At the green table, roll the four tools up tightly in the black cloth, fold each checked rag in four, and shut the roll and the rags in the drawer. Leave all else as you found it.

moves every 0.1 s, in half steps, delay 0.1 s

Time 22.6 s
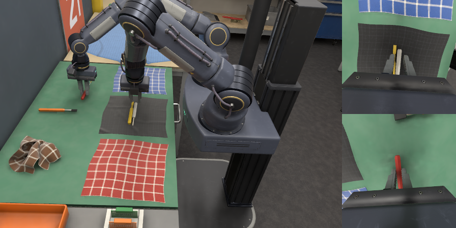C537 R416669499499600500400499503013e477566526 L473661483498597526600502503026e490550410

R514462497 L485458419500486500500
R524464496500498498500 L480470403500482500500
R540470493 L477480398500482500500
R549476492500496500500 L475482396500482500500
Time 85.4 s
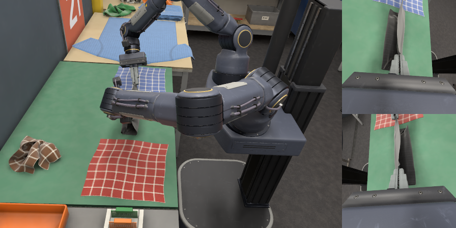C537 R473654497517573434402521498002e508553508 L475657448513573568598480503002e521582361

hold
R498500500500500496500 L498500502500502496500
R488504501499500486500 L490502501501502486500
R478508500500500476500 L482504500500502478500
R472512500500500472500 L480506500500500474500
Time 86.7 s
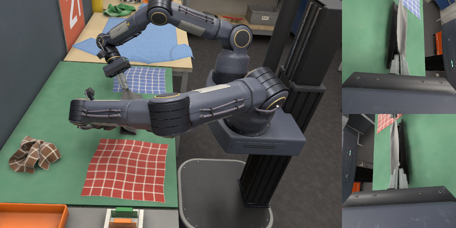C537 R461663497546562437419558498002e494582512 L465664448543562565581442501002e504598378

R492524501505496488500 L494524501495504486500
R498514500
L500502500
hold
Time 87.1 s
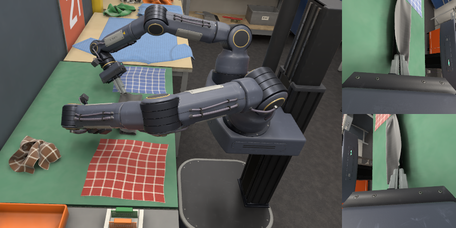C537 R460667497552560439423564498002e492588512 L464668448550560563577436501002e502602383

R502500500500500500500
hold
hold
R502498502
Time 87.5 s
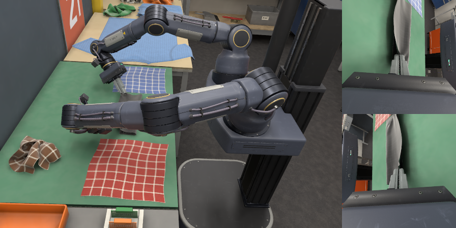C537 R460667497552560439423564498002e492588512 L464668448550560563577436501002e502602383

hold
hold
hold
hold
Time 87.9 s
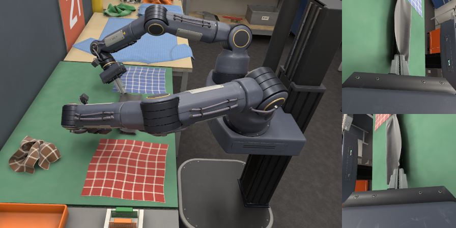C537 R460667497552560439423564498002e492588513 L464668448550560563577436501002e502602383

R498500500 L500500500
R496504500 L498504500
R496506500500500498500 L498504500
R496506502 L498504498
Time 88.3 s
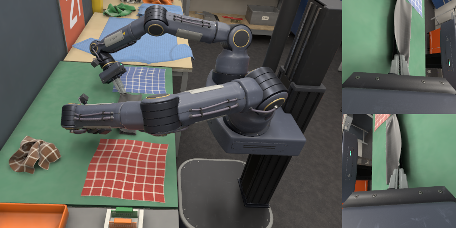C537 R459668497552560439423564498002e492590513 L463668448550560563577436501002e501603384

R496506502 L498504498
R498506500
R500504500 L500502500498498500500
hold
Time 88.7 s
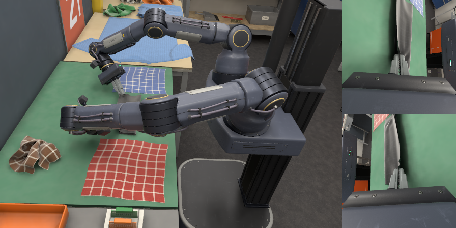C537 R458669497552560439424565498002e491592514 L463669448550560563577436501002e501603384

hold
hold
R502498502502500500514 L502498500500500500515
R502498502500500500510 L502498500500500500510
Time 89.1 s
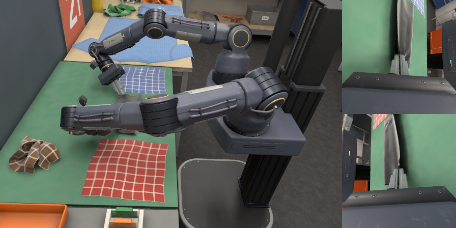C537 R458669497552560440424565498002e491592514 L463669448549561563577436502002e501603384

hold
R502498500500500500500
hold
hold
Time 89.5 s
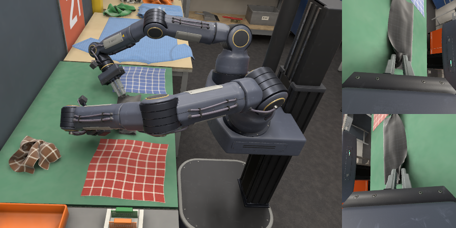C537 R458669497553560440424565498012e491592514 L463669448549561563577436502012e501603384

hold
hold
hold
hold
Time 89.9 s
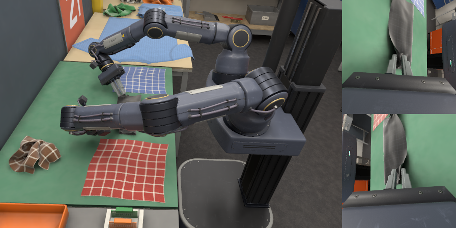C537 R458669497553560440424565498012e491592514 L463669448549561563577436502012e501603384

R493494511 L493492491
R484488519 L484488481
R482484524500500504500 L480484478500502502500
R484482521503498508500 L484482479499504506500
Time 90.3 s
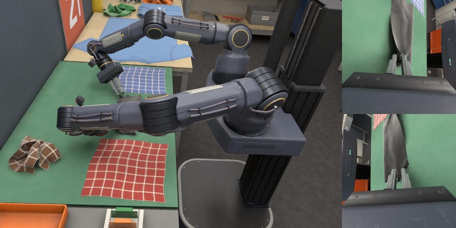C537 R455668500552560440423564498012e491594517 L460668445549561562577436502012e501603385

R488480523505496514500 L486480477495504512500
R492478523506496520500 L488476477492504519500
R494476521508494521500 L490476479492506521500
R496476520508494519500 L492476481492506519500e509472487
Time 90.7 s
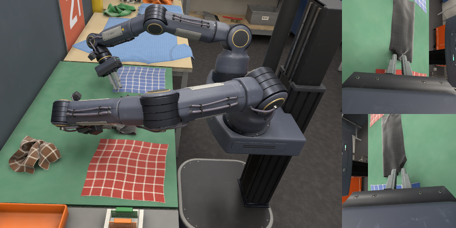C537 R453664505546569444416555498012e492587516 L457663440544569558584445502012e502597383

R497482514505496514500 L495484486495504512500
hold
hold
hold
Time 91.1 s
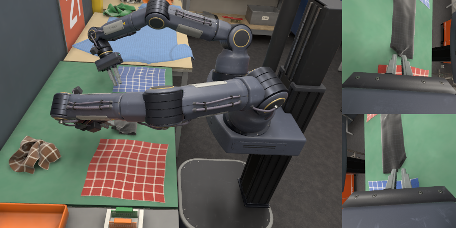C537 R452661507543573446413550498012e493583515 L456662438541572556586450501012e503595382

R514502495511498509540 L513500507489504509540
R525504488522494520540 L523502512477506518540
R533502483526492526540 L529502514474508524540
R533504487526492524540 L527504512474506524540
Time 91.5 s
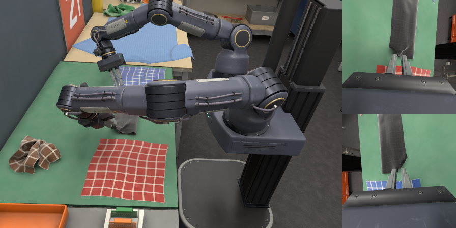C537 R456662504536583456408540501019e498573505 L459662440535582545591459504022e505586381

R531504489526494524540 L525502514474506524540
R529502490526494524540 L525500516472506522540
R531500489526492524540 L525500514472506522538
R531502487526492524500 L525502514474508524500
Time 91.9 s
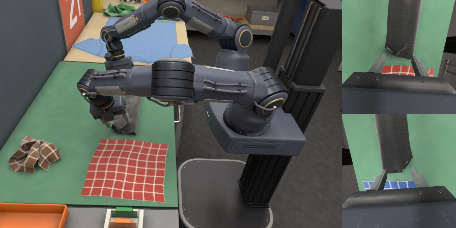C537 R462663502522594474403524502077e507563491 L464663443522594527597476506079e507574384

R531502487526492524500 L525500512474508524500
R529500488526492524500 L525500514472508524500
R529500488526494524500 L525498514472506522500
R527500490524494522500 L523498514476506520500
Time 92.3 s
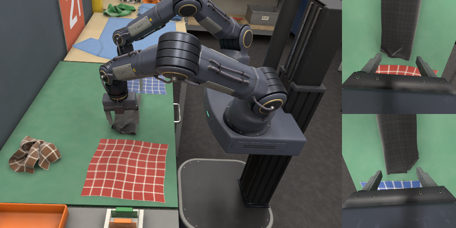C537 R468664499507600493400507500088e520557477 L469664445506600507600493504088e509563392

R519498492517496515500 L515498509483504513500
hold
hold
hold
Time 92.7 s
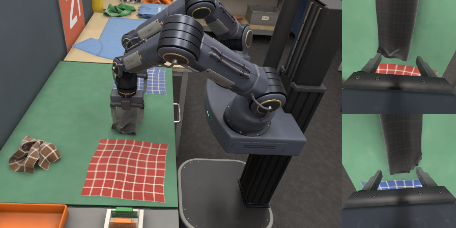C537 R470664498500600501400500498088e526556472 L471664446500600500600500502088e510559396

R502504496 L503502508
R503508490 L503508512
R501512488 L501510514
R501510488 L501510514500500502500
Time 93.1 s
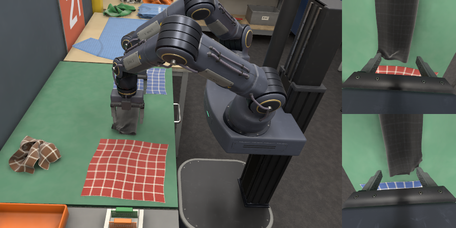C537 R470665497500600500400500498088e526557471 L471665448501600500600500502088e509560397

R501510488498500502500 L501510514
R503510488 L503510514
R503512490 L501510512e490516503
R501512490 L501512510e490516501
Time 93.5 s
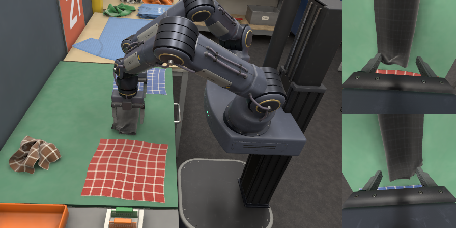C537 R470668494500600500400500498088e525559470 L471667451500600500600500502088e507562399

R499514494 L501514506e490514503
R500514498 L500514504
R502514504 L502514500
R502512506 L502512496
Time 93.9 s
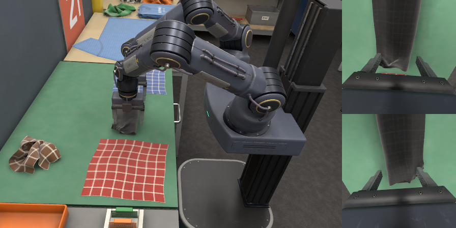C537 R470671493500600500400500498088e524560469 L471670451500600500600500502088e505564400

R501506512 L503508490
R501502516 L503504486
R502500518 L503500484
R502500518 L501500484
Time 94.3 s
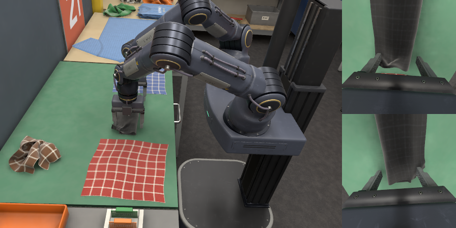C537 R470672496500600500400500498088e523561471 L471672449500600500600500502088e506564398

R502502518 L501500486
R501502516 L503502488
R501506510 L503506492
R501510506 L502510496
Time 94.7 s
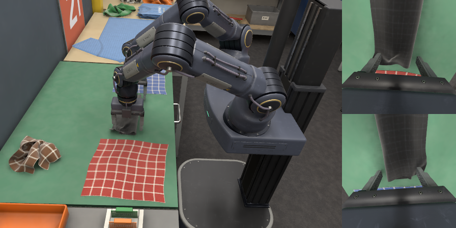C537 R470673499500600500400500498088e521561472 L471673446500600500600500502088e506564397

L502508500
R502504502
hold
hold
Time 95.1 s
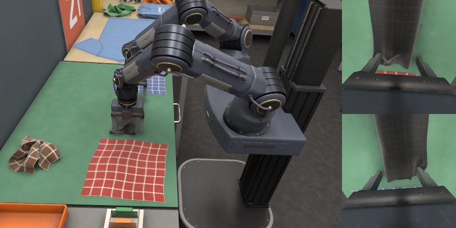C537 R470674499499600500400499498088e520561472 L471674446500600500600500502088e506565397

hold
R502498500 L500500502
R502500498500498498500 L500500502502502500500
R502500498 L500502502
R502500498 L502502502
L502500504
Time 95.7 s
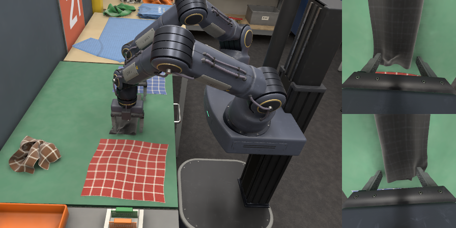C537 R470674499501600500400501497088e520562472 L471674446500600501600500501088e506565396

hold
hold
hold
R502500500
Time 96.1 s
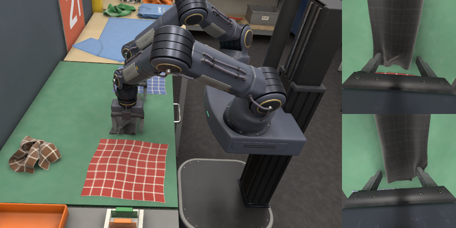C537 R470674499500600500400500497088e520562472 L471674446500600501600500501088e506565397

L502500500
R502502500 L502502500
hold
L502502500
hold
R502502502
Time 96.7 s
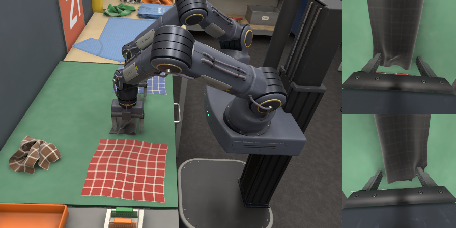C537 R470674499500600500400500498088e520562472 L471675446499600501600501501088e506565397

hold
hold
hold
R502502500500500498495 L502502500500500498495
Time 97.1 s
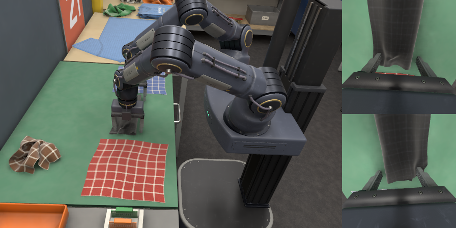C537 R470674499500600500400500497088e520562472 L471675446499600501600501501088e506565397

hold
R502500502 L502500500
hold
L502500502500500498495
hold
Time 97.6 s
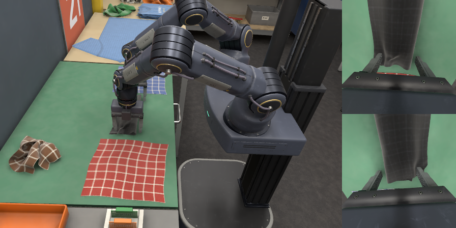C537 R470674499500600500400500497088e520562472 L471674446500600501600500501079e506566397

L502500502500500500495
hold
R502502500500500500495 L504500500500500500495
hold
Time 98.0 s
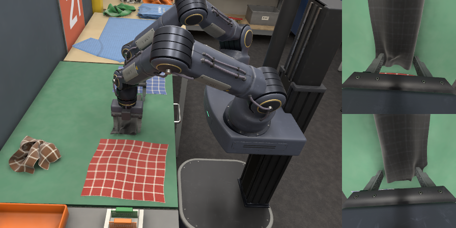C537 R470674499500600500400500497078e520562472 L471675446499600501600501501069e506565397

R504500500500500500495 L504500500500500498495
hold
R504500502500500498495 L502502502500500500495
hold
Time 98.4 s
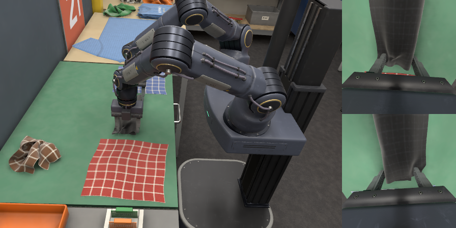C537 R470674499500600500400500498068e520562472 L471674446500600501600500501060e506565397

R502502502500500498495 L502500502500500500495
L502500502500500498500
R504500500500500500495 L502500502500500498495
hold
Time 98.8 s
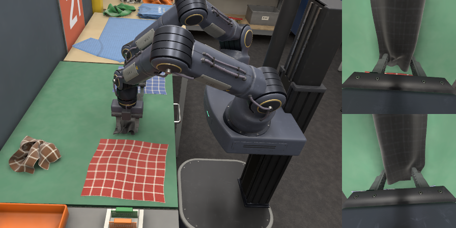C537 R470674499500600500400500497059e520562472 L471674446500600501600500501050e505565397

R504502502500500500495 L504502500500500500495
R502502502 L504500500
R502500502500500498495
hold
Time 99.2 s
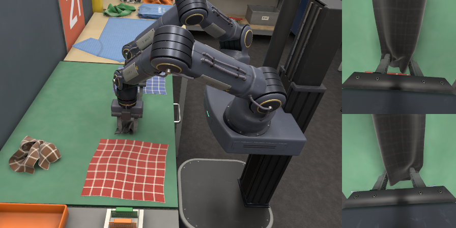C537 R470674498499600500400499497049e521562472 L471674446499600501600501501045e506565397

R502502502500500498496
L502502502
hold
R504500502
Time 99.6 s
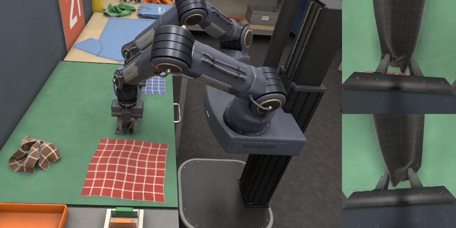C537 R470674499500600500400500497045e520562472 L471675446499600501600501501045e506565397

L502500500
hold
hold
R502502502
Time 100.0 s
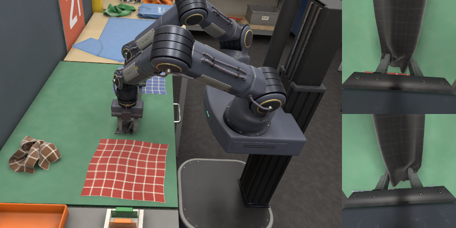C537 R470674499500600500400500497045e520562472 L471674446500600501600500501045e506565397

hold
hold
R502502502500500500492 L502500502500500498492
L502502502
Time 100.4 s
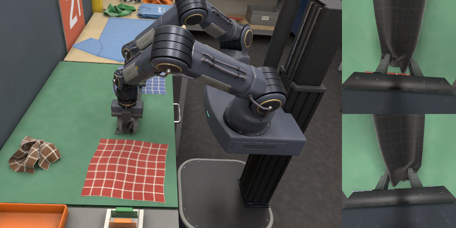C537 R470674499500600500400500497045e520562472 L471674446500600501600500501045e506565397

R502500502
hold
R502502500500500500492 L502502500500500500492
L504500500500500500492
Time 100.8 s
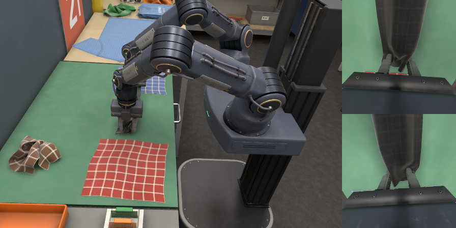C537 R470674499500600500400500497030e520562472 L470674446500600501600500501034e506565397

R504502502500500498492 L504500500500498500492
L504502502500498498492
R502502502500500498492 L502502502500500498492
L504502502500500500492
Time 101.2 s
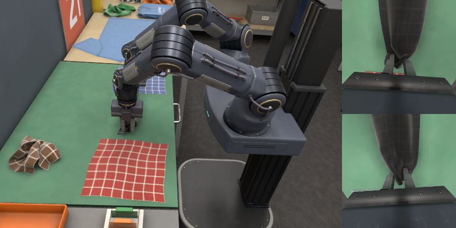C537 R470674499500600500400500497014e520562472 L470674446500600501600500502019e505565397

R504502502500500500494 L504502500500500500492
L504500500500500498494
R502500502500500500497 L504502500500500498496
R502502502 L504502500500500500497
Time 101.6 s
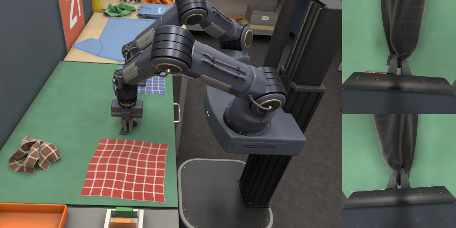C537 R470674498500600500400500497006e521562472 L471674446500600501600500502005e506565397

hold
L502502500498500500497
R502500502502500500497
hold
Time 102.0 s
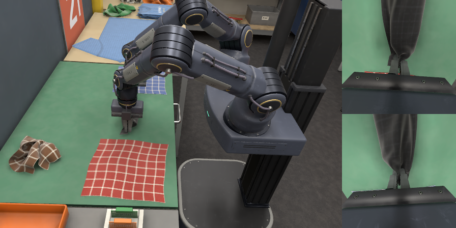C537 R470674498500600500400500497004e521562472 L471674446499600500600501502003e506565397

R502502504
L502500500
hold
L502502500
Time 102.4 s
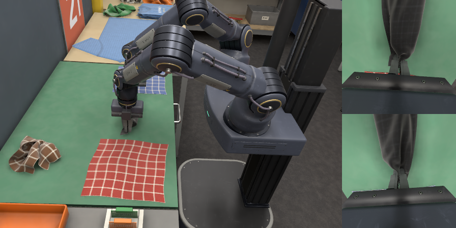C537 R470674498500600500400500497003e521562472 L471674446500600500600500502003e506565397

hold
hold
hold
hold
